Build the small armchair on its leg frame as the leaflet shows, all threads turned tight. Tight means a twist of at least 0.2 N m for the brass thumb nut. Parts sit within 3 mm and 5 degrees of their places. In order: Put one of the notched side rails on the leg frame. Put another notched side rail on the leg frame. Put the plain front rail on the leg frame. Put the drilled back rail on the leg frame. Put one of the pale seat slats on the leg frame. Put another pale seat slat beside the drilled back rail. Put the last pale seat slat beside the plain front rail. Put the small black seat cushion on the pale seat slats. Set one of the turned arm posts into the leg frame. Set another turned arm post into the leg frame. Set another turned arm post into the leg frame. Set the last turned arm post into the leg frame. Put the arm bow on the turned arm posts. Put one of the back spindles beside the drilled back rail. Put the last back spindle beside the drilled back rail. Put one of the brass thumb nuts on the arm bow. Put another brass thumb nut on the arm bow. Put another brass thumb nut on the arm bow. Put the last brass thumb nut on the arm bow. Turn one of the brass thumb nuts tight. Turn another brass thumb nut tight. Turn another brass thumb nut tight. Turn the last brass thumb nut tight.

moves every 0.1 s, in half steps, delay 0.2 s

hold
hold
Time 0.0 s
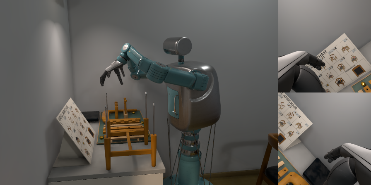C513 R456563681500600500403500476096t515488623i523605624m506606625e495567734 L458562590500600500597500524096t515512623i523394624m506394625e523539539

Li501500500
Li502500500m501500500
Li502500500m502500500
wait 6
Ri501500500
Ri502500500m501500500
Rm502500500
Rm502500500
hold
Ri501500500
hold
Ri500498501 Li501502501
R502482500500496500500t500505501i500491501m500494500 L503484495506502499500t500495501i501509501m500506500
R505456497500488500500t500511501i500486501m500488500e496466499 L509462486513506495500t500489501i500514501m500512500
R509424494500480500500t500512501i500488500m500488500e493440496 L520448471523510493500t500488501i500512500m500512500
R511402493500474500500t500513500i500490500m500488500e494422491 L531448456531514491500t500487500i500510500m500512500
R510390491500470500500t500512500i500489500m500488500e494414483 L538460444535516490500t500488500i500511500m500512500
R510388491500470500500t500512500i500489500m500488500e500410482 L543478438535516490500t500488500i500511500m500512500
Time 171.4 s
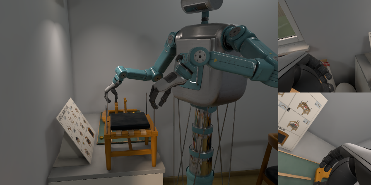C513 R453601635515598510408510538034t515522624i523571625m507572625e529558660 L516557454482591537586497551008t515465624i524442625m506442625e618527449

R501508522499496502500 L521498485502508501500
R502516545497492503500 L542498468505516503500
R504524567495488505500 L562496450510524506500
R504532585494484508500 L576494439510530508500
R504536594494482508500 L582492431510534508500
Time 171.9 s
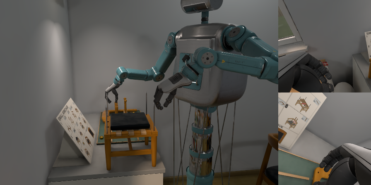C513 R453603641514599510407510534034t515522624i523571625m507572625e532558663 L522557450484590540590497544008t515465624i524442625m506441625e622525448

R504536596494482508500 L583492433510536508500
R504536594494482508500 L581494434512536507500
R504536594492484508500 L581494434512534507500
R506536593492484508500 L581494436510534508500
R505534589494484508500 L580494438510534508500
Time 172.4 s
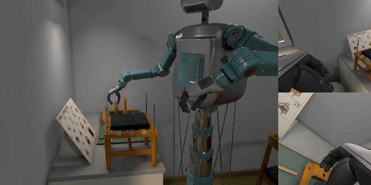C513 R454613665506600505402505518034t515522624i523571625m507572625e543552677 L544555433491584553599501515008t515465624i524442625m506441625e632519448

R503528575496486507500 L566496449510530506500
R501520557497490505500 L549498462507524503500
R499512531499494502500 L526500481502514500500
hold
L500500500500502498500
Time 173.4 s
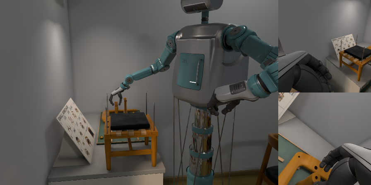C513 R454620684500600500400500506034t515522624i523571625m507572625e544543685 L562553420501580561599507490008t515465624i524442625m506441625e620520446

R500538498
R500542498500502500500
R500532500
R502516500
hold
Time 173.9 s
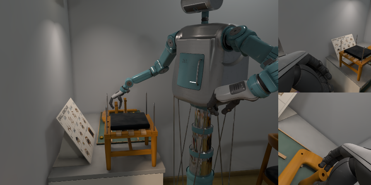C513 R454628684500600500400500507034t515522624i523571625m507572625e542547681 L562553420501580560599506490008t515465624i524442625m506441625e620520446

hold
Rt500505500i500496500m500495500
hold
Rt500505500i500495500m500495500
Rt500504500i500495500m500494500
Rt500504500i500495500m500495500
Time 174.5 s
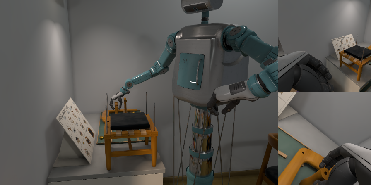C513 R454629684500600500400500507028t515526624i523568625m507568626e542548680 L562553420501580561599506490008t515465624i524442625m506441625e620520446

Rt500504500i500495500m500494500
Rt500499500i500495500m500497500
Ri500495500m500500499
Rt500502500i500499500m500498499
Rt500508498i500499499m500496498
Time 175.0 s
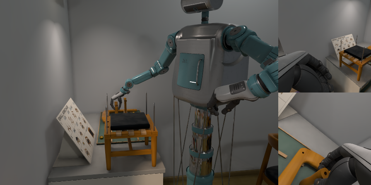C513 R454629684500600500400500507018t516529625i524561626m507562626e542548680 L562553420501580561599506490008t515465624i524442625m506441625e620520446

Rt501512497i500498498m500494498
hold
Ri499496499m499494498
hold
hold
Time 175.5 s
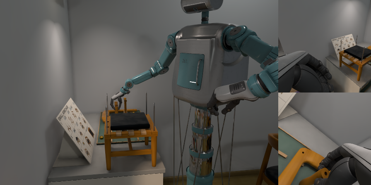C513 R454629684500600500400500507016t516530624i524560625m507562625e542548680 L562553420501580561599506490008t515465624i524442625m506441625e620520446

Rt500510498
Rm500494498
Rt500511497
hold
R500496500
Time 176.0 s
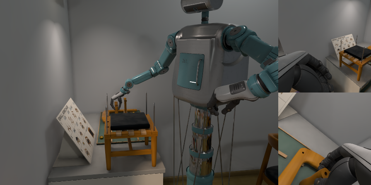C513 R454629684500600500400500507016t516530624i524560625m506561625e542548680 L562553420501580561599506490008t515465624i524442625m506441625e620520446

R500472500t500511497i499495499m500493497
R500444498
R504420489500496500500t500512497i499495498
R511408475500492500500m499492497
R520416446500484500500t500513496
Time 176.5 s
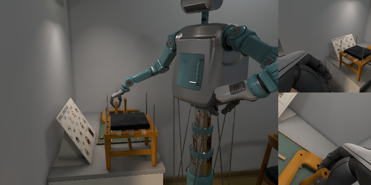C513 R454623684500600500400500507016t516530624i523560625m507562625e544545683 L562553420501580561599506490008t515465624i524442625m506441625e620520446

R529436421500478500500
R534450408498474500500
R535454405498472499500
R535454403500472498500
R535454403500472500500
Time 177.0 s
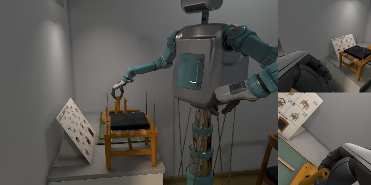C513 R460604669499600501400499492015t516530624i523560625m506561625e552538690 L562553420501580561599506490008t515465624i524442625m506441625e620520446

R535454403500472500500
R535454405500470498500
R535454405498470499500
R537456405498470499500
R535454403500470500500
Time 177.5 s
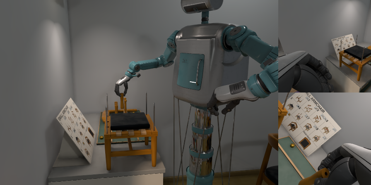C513 R469592644499600501406500466015t516531624i523560625m506561625e552535691 L562553420501580561599506490008t515465624i524442625m506441625e620520446

R535454403500470500500
R535454403498470500500
R535454403498470499500
R535454405498470499500
R535454405500470498500
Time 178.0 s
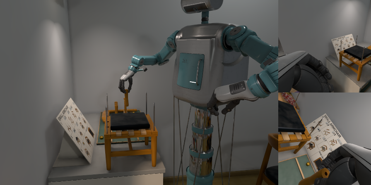C513 R479580619499600500418500442015t516531624i523560625m506561625e542532691 L562553420501580560599506490008t515465624i524442625m506441625e620520446

R535454405500470500500
R533452406500470500500
R535452403498470499500
R535452403498470500500
R535452403498470500500
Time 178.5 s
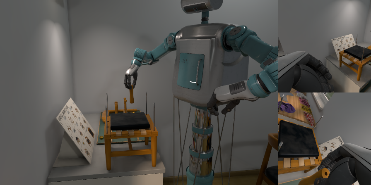C513 R488568594499600501437500423015t516531624i523560625m506561625e522532682 L562553420501580560599506490008t515465624i524442625m506441625e620520446

R535452403498470500500
R535452403500470500500
R535454403500472500500
R534456401500472500500
R534456401498472499500
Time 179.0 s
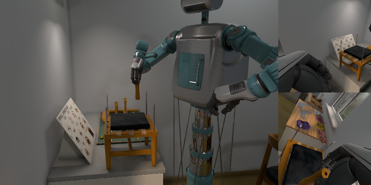C513 R498555569499600500460500408015t516531624i523560625m506561625e506543654 L562553420501580560599506490008t515465624i524442625m506441625e620520446

R537460403498472499500
R537464403498472500500
R538470399500472500500
R537476397500472500500
R539486396498472500500e503472409
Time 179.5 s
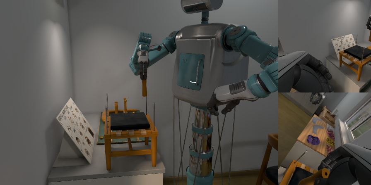C513 R507545543499600500485500401015t516531624i523560625m506561625e497540623 L562553420501580560599506490008t515465624i524442625m506441625e620520446

R538496401498474500500e498458429
R529510423498480500500t499512497m500491496e494460456
R515520451498488499500e499482478
R507518478498494499500
hold
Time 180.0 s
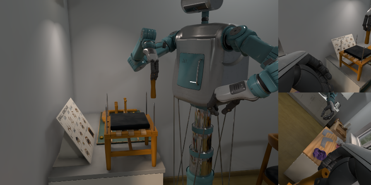C513 R517542518499600501508501400015t516530624i523560625m506561625e496530601 L562553419501580560599506490008t515465624i524442625m506441625e620519446

hold
hold
R498506499499500502500
R499510496499500504500
R500508498t500513496i500497499
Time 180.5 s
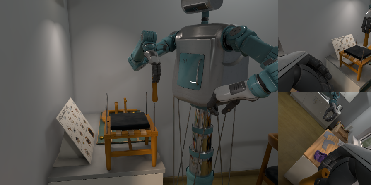C513 R518544515499600500511500401015t515530624i523559625m506561625e497530599 L562553420501580561599506490008t515465624i524442625m506441625e620520446

R500504500500500502500
R500502500
hold
hold
hold
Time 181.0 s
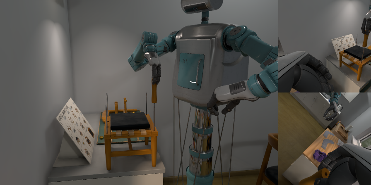C513 R517546514497600500511500401015t515530624i524560625m506561625e497531600 L562553420501580561599506490008t515465624i524442625m506441625e620520446

hold
R500500500500500498500
R500504500
R500508502
R500510502
R500508500
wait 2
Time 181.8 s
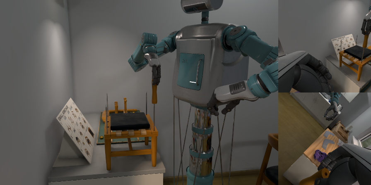C513 R518547515498600499511500401015t515530624i524560625m506561625e497532600 L562553420501580561599506490008t515465624i524442625m506441625e620520446

hold
R500524500
R500552500
R498572500
R499582502
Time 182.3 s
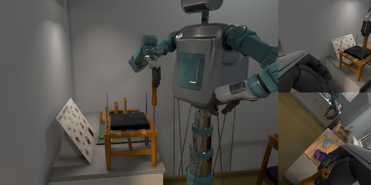C513 R518551514498600499511499401015t515530624i524559625m506561625e497533601 L562553420501580561599506490008t515465624i524442625m506441625e620520446

R499588502
R499590502
R499588502
R498580500500502502500
R496564499
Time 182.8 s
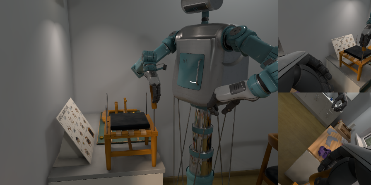C513 R518571515498600499511500401014t516531624i524558624m506562625e501542606 L562553420501580560599506490008t515465624i524442625m506441625e620520446

R496544499
R496522499
hold
R496502501
hold
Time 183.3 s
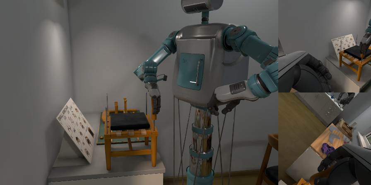C513 R518583515497600499510500401014t517531624i524558624m506561625e505548608 L562553420501580560599506490008t515465624i524442625m506441625e620520446

hold
Rt499506498i500499500m500495498
Rt500501500i500499500m500499500
Rt500499500i500501500m500501500
Rt500498500i500502500m500502500
Rt499498500i500503500m500502500
Rt499497500i500503500m500503500
Rt499492500i500510500m500508500
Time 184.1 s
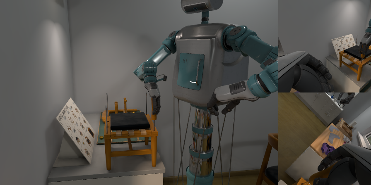C513 R517583515497600500510500401018t517529624i524560625m507564625e505548609 L562553420501580561599506490008t515465624i524442625m506441625e620520446

Rt499494500
Rt499496500i500507501
Rt499499500
Ri500502500
hold
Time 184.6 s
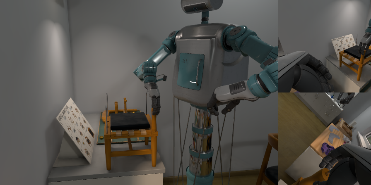C513 R517583515497600500510500401034t516522624i524571625m507572625e505548609 L562553420501580561599506490008t515465624i524442625m506441625e620520446

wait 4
Rt500502500m500499500
Rt500506499i499498500m500497499
Rt500501500i499500500m500499500
Ri500499500
hold
hold
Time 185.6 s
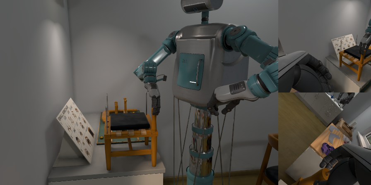C513 R517583515497600500510500401032t515524624i524571625m507570625e505548609 L562553420501580561599506490008t515465624i524442625m506441625e620520446

R500486500
R500458500
R497428507500502500500t500499500i500501500m500501500
R492408520502508500500
R482414545504516501500t500499500
R472440574509526504500
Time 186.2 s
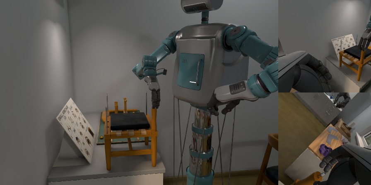C513 R517572516497600500509500400033t515523624i524571625m507571625e503545608 L562553420501580561599506490008t515465624i524442625m506441625e620520446

R465464595511534504500
R463478603512536505500
R463486605512538505500
R463490603512538505500
R461494604514538505500
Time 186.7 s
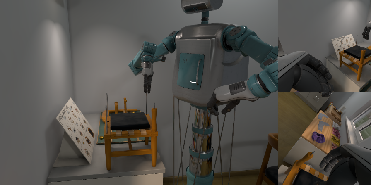C513 R509560537494600508483507402034t515522624i524572625m507571625e497540619 L562553420501580561599507490008t515465624i524442625m506441625e620520446

R461500606514538505500e496482579
R462508608514538505500
R461512606511538504500
R461518606511538504500
R461524604514536505500
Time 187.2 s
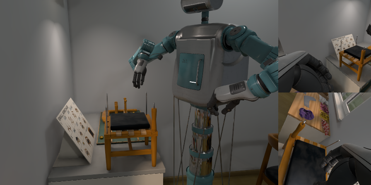C513 R499559565495598520450515415034t515522624i524572625m507571625e496536640 L562553420501580561599507490008t515465624i524442625m506441625e620520446

R462530601514536505500
R464536599512538505500
R464540599512538505500
R463544597512536505500
R463544597512536505500
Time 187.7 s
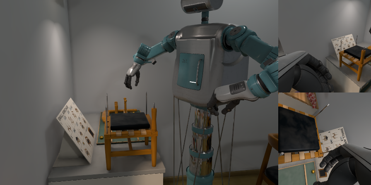C513 R489567593499595531424519438034t515522624i524572625m507571625e503531663 L562553420501580561599507490008t515465624i524442625m506441625e620520446

R465544595512538505500
R466544592512538505500
R466544590512536505500
R466542592512536505500
R466542592512538505500
